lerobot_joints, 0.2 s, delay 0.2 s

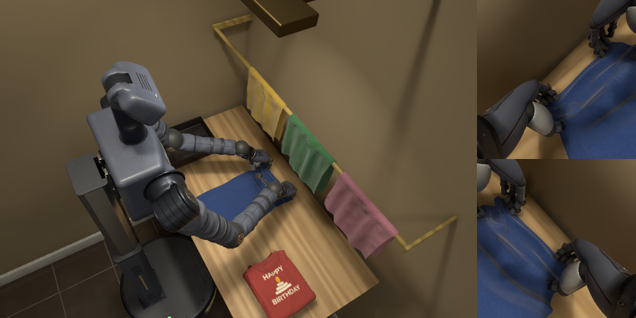R joints 26 8 -35 58 11 -40 16, 603 -100 815, 2 0 -100, 97 25 2, 45, tips 15 21 123, 21 79 125, 4 82 125, -12 82 122, -27 83 111. L joints 25 4 -33 58 2 -42 24, 598 77 815, 2 -1 -100, -99 17 -2, 45, tips 15 -20 124, 21 -78 125, 4 -83 125, -12 -83 122, -27 -82 110. Torso joints 881. Base. Camera -52 -693 2248, 33 49 -81, 86 -50 4
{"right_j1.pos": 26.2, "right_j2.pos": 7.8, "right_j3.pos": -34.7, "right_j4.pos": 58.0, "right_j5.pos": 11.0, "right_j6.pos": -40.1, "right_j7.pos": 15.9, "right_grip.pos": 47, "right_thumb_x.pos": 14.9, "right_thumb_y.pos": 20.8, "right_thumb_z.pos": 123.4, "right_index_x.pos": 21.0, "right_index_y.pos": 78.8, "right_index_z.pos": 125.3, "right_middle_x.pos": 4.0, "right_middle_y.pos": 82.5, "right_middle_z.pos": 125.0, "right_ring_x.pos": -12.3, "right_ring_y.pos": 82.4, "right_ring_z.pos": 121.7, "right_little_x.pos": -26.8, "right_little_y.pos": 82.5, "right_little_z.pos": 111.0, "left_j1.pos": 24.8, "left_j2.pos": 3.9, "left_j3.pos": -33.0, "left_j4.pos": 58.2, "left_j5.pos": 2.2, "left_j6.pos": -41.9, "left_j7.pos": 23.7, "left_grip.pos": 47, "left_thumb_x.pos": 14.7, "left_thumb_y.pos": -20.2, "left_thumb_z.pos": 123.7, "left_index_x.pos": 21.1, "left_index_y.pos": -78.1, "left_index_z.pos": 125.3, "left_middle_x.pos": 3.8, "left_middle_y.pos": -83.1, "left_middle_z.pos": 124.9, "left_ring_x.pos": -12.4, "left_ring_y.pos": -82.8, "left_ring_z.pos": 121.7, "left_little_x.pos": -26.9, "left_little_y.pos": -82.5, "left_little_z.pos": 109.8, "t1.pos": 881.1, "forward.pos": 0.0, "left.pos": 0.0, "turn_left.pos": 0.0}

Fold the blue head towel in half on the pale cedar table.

{"right_j1.pos": 26.1, "right_j2.pos": 7.7, "right_j3.pos": -34.6, "right_j4.pos": 57.0, "right_j5.pos": 11.1, "right_j6.pos": -38.4, "right_j7.pos": 15.8, "right_grip.pos": 49, "right_thumb_x.pos": 15.1, "right_thumb_y.pos": 15.4, "right_thumb_z.pos": 124.5, "right_index_x.pos": 21.1, "right_index_y.pos": 79.4, "right_index_z.pos": 125.8, "right_middle_x.pos": 4.0, "right_middle_y.pos": 80.1, "right_middle_z.pos": 125.5, "right_ring_x.pos": -12.2, "right_ring_y.pos": 79.8, "right_ring_z.pos": 121.7, "right_little_x.pos": -27.5, "right_little_y.pos": 82.3, "right_little_z.pos": 109.4, "left_j1.pos": 24.9, "left_j2.pos": 3.8, "left_j3.pos": -33.0, "left_j4.pos": 57.3, "left_j5.pos": 2.0, "left_j6.pos": -40.8, "left_j7.pos": 23.9, "left_grip.pos": 49, "left_thumb_x.pos": 15.4, "left_thumb_y.pos": -14.8, "left_thumb_z.pos": 125.0, "left_index_x.pos": 21.2, "left_index_y.pos": -79.6, "left_index_z.pos": 125.6, "left_middle_x.pos": 3.8, "left_middle_y.pos": -79.7, "left_middle_z.pos": 125.7, "left_ring_x.pos": -12.4, "left_ring_y.pos": -80.2, "left_ring_z.pos": 121.8, "left_little_x.pos": -27.2, "left_little_y.pos": -81.5, "left_little_z.pos": 109.1, "t1.pos": 880.7, "forward.pos": 0.3, "left.pos": 0.0, "turn_left.pos": 0.0}
